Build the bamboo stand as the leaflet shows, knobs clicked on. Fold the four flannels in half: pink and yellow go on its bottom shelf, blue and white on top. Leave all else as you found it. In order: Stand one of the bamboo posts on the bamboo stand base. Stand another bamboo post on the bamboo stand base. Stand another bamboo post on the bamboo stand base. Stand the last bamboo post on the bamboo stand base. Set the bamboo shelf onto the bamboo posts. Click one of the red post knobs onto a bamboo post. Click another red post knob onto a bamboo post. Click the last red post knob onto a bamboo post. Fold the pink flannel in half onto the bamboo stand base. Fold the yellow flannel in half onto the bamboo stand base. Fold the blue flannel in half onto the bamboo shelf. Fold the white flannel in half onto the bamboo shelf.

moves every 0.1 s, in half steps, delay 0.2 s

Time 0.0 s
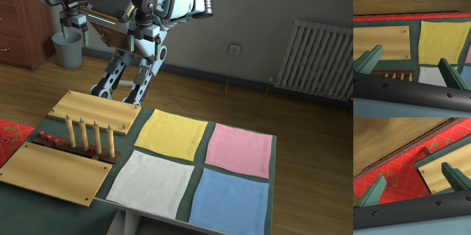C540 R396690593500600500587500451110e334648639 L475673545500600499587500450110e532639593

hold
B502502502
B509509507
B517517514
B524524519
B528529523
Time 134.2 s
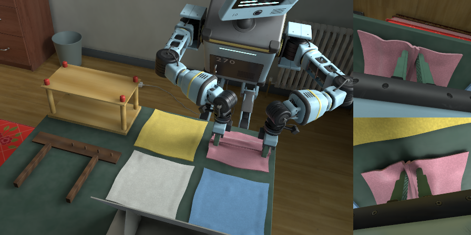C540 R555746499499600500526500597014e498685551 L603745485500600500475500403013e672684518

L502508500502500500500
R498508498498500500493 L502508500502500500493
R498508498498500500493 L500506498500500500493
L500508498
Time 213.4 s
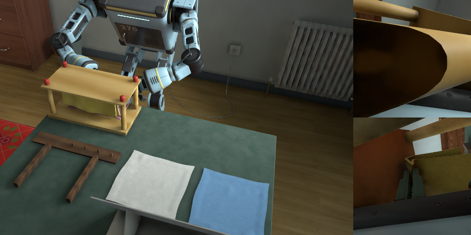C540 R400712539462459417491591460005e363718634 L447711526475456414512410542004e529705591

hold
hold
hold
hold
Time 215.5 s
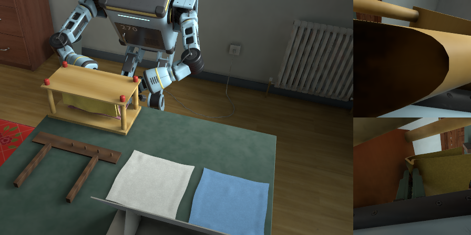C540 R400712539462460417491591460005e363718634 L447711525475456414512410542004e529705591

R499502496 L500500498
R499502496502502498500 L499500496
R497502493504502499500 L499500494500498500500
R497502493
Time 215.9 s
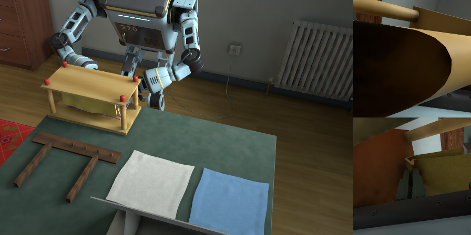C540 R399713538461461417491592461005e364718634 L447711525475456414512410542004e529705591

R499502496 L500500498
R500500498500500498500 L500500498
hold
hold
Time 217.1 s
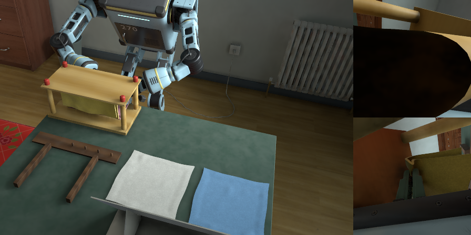C540 R399713537461462416492592462005e364718634 L446711524476457413512410542004e528705591

hold
hold
hold
hold
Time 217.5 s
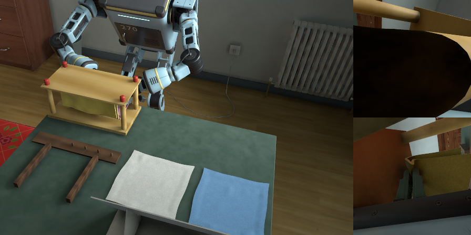C540 R399713537461462416492592462005e364718634 L446711524476456413512410542004e528705591

hold
hold
hold
hold
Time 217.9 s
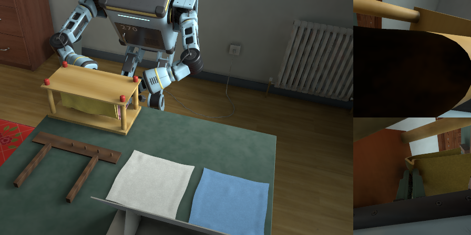C540 R399713537461462416492592462005e364718634 L446711524476456413512410542004e528705591

hold
hold
hold
R498504500502500498500 L500504498504500499500
R498506498506500499500 L499508496509500498500
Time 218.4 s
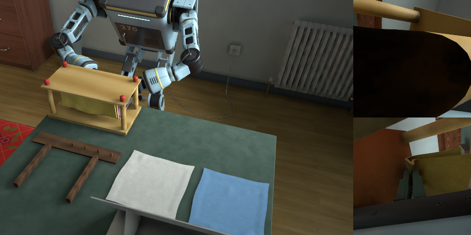C540 R399713537461462416492592462005e364718634 L446711524476456413512410542004e528705591

R498508498509500498500 L499510494511500498500
R498510498511500496500 L499512494513498497500
R500512498513500497500 L501514496515498495500
R500512502513500497500 L500516500515500495500
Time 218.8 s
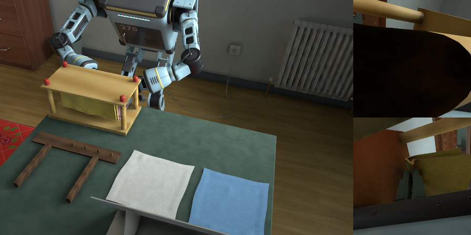C540 R399715537461467414493594467005e363718634 L446713523475463411511407536004e529704591

R501510506511500496500 L501514504513500497500
R500508508509500498500 L503510507511500498500e507490497
R502506509507500497500 L502508509511500498500
R502506509507500497500 L502510509511500498500
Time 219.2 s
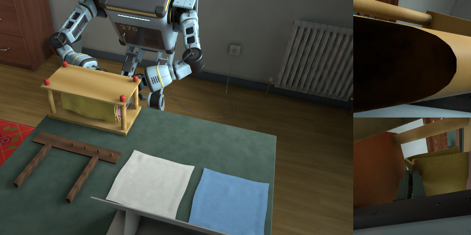C540 R399717537461475411495597475005e362718635 L446716524474473407508404526004e531703591

R502506509507500497500 L504508509509500498500
R502506509507500497500 L504508509509500498500
R502506511506500499500 L502508509509500498500
R502506511508500500500 L502508509509500498500
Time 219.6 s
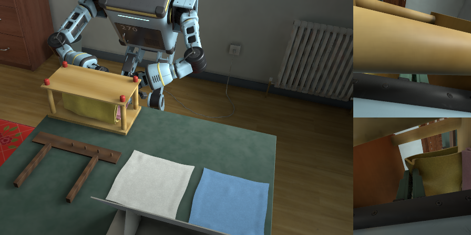C540 R400718539461481410496598480005e361719636 L447717526473480406507402519004e533702591

R502508509509500498500 L502508509509500498500
R502508509507502497500e498494500 L504506509509500498500
R502508509509502498500 L504506509509500498500
R502506509509500498500 L502508509509498498500
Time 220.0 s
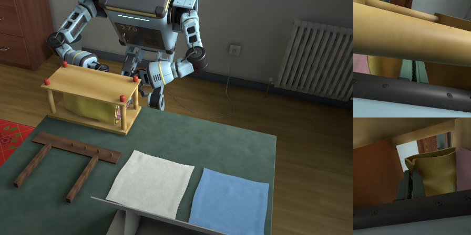C540 R400720541461486409497599486005e360718636 L447719528473486405505401513004e534702591

R500508510509500496500 L502508511509500498500
R502508511509500496500 L502508511509500498500
R502506509511500498500 L504506509509500498500
R502508509511500498500 L504508509511500498500
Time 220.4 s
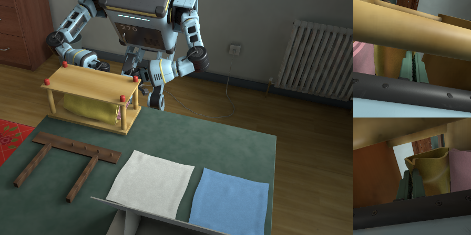C540 R401721544460493408500600493005e359718637 L448721530473493404503400506004e535701591

R502508511511500496500 L504508509511500496500
R502508511511502496500 L504508509511500496500
R502508511511502498500 L504508509511498496500
R502508509511500496500 L502508509513498497500
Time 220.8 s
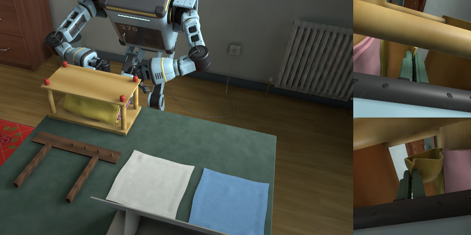C540 R401723546460501408501600500005e358718638 L448722532472500404501400499004e537700592

R500508508511500496500 L502508511511500498500
R502508511511500496500 L504508511511500498500
R504508511511500498500 L504510509511500496500
R502508511511500498500 L504508509511500496500
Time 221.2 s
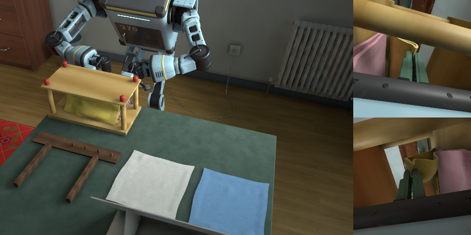C540 R402725548460509409503600508005e357718638 L449724534473509404500400491004e538700592

R502508511511500496500 L504508511513500497500
R502508511511500496500 L504508511513500497500
R502508509513502497500 L504508509511500498500e502488498
R502508509513502497500 L504508509511500498500
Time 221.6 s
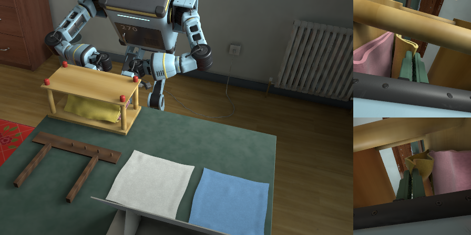C540 R402726550461517409505599516005e357718638 L449726536473518405497402482004e539699592

R504506511511500496500 L504508509511498496500
R502508511511500498500 L504508511513498497500
R502508511513500499500 L502508511513500497500
R502508511513500497500 L504508511513500497500
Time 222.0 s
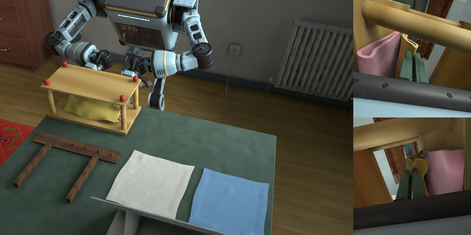C540 R403728552461526411508597525005e357718638 L450728539473526407496403474004e540697591

R502508511511500496500 L504508511511500496500
R502508511511500496500 L504506511511500496500
R504508511513500497500e499492496 L504506509513500497500
R504506511513500497500 L504508509513500497500
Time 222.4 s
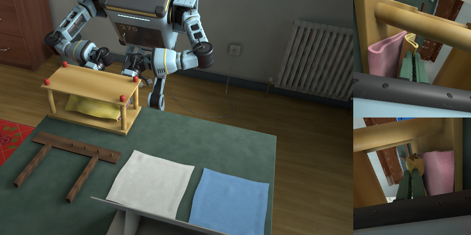C540 R404730555462534414509594533005e356718639 L451729541474535410493406466004e541695591

R502506511513500497500 L504508511511500496500
R502508511511502498500 L502508511511500498500
R502506509509502498500 L502506509509500498500
R501504504
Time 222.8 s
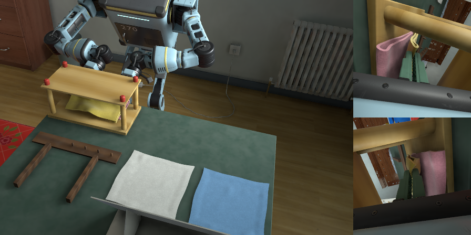C540 R404731557463543417511590541005e356717638 L451731543474543413491410458004e541694591

hold
hold
hold
R500500502 L502502502
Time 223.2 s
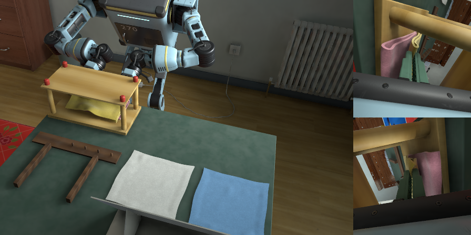C540 R405732558463545419512589544005e357717638 L451731544474545415491411455004e541694591

R499502504 L502502502502500500500
R501504504 L501504504
R501502504500500500513 L501502504502498500513
hold
L502500500500500500500
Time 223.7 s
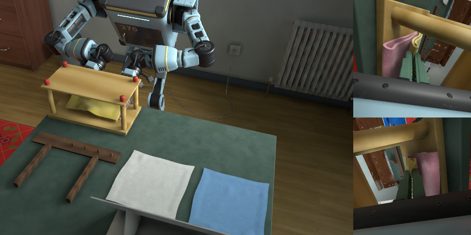C540 R405732559463545419512589544007e357718638 L452732545474546415491411454009e542694591

L500500500
hold
hold
hold
hold
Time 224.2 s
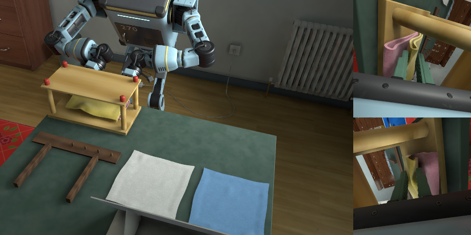C540 R405732559463545419512589544018e356718638 L452732545474546415491411454017e542694591

hold
R503498507 L501498506
R503494513 L503494513
R505492517502500500500 L507490518
R506488522 L508488522502500498500e506484499
R509484526504500499500 L508486528504500499500
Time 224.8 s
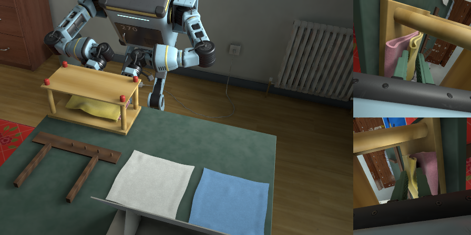C540 R405731561463545419512589544018e356718638 L452731547474546415491411455017e542694592

R508482532506500499504 L510482531504500499504
R511480535509500498500 L509480535509500498500
R511480537511500496504 L511478537513500497505
R510476539513500497500 L510476539513500495500
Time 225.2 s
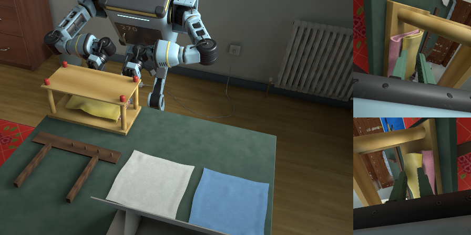C540 R407728568464549421513587548022e356717638 L454727554475550417490414451021e544691592

R512476539515500497506 L510476539513500495505
R511476535515500497500e505478485 L509478535515500497500
R510478531513500497504e492444480 L510480531513500497504
R506484522509502498500e488434481 L507484524509500496500
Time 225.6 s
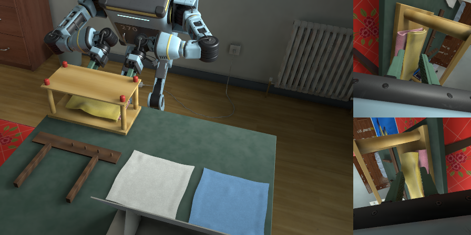C540 R409723576466558426515581557032e357715636 L456722563476559423488420442031e545687592

R503490515507502497500e490452488 L505488515507500497500
R502496509e495478495
hold
hold
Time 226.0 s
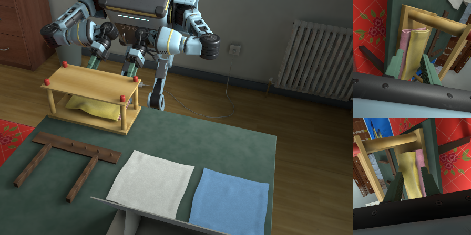C540 R410720580466562429516578561036e355704633 L457719566477564426486423438035e545684592

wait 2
B500502500
B500505500
B500509500
B501512500
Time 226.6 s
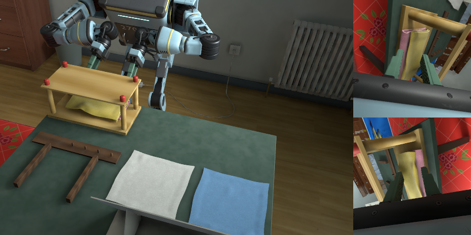C540 R411720580466562430516578561036e356704633 L458719566477564426486423438035e546684592

B501515499
L500500500 B501517499
B501519499
B501522500
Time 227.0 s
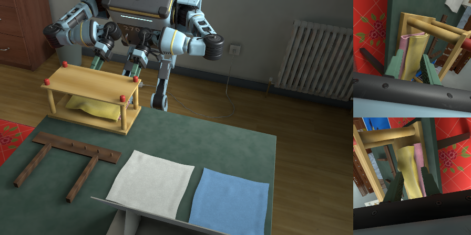C540 R417720578466562430517578561036e362704631 L464720564477564426486423438035e552684590

B501525499
B501527499
B501529499
B501531499
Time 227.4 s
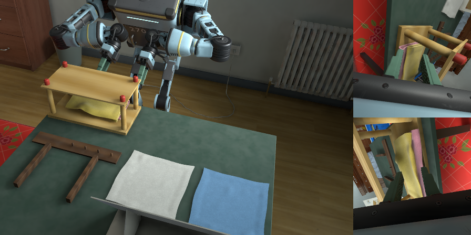C540 R425720576466562430517578561036e372704628 L472719562477564426486423438035e562684586

B502532499
B502534499
B502535499
B501537499
